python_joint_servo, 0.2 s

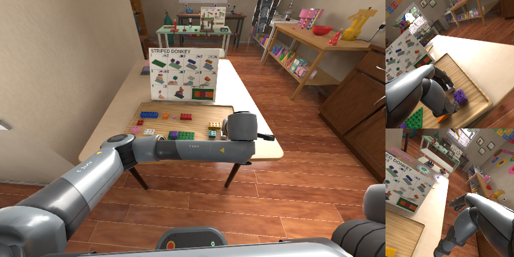R joints 109 65 -66 62 -102 95 -145, 644 -242 1152, 0 0 -100, 95 -30 0, 96, tips 17 -13 122, 29 106 123, 6 107 125, -18 107 121. L joints 65 11 -70 105 26 -98 85, 467 -181 792, 3 -1 -100, -98 17 -4, 38, tips 17 -20 123, 26 -74 125, 6 -74 124, -13 -40 66. Torso joints 470. Base. Camera 130 -4 1225, 68 -3 -73, -5 -100 0
right.servo_j([1.897, 1.142, -1.147, 1.084, -1.775, 1.652, -2.523])
right.gripper.move(0.096)
right.move_thumb(0.017, -0.013, 0.122)
right.move_index(0.029, 0.106, 0.123)
right.move_middle(0.006, 0.107, 0.125)
right.move_ring(-0.018, 0.107, 0.121)
left.servo_j([1.130, 0.190, -1.230, 1.835, 0.454, -1.707, 1.481])
left.gripper.move(0.038)
left.move_thumb(0.017, -0.020, 0.123)
left.move_index(0.026, -0.074, 0.125)
left.move_middle(0.006, -0.074, 0.124)
left.move_ring(-0.013, -0.040, 0.066)
torso.move(0.470)
base.move(0.000, 0.000, 0.000)

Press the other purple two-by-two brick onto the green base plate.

right.servo_j([1.897, 1.142, -1.147, 1.083, -1.775, 1.652, -2.524])
left.servo_j([1.159, 0.201, -1.263, 1.820, 0.484, -1.670, 1.510])
